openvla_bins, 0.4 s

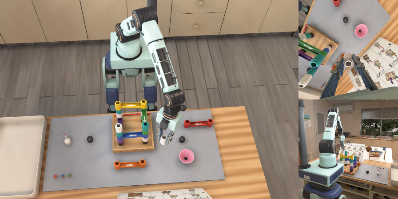R 69 183 1445, -11 67 73, 83 47 -31, 31. Base. Camera 1541, 1 -55 -83

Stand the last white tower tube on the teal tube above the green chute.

83 73 120 128 149 161 0 128 128 128
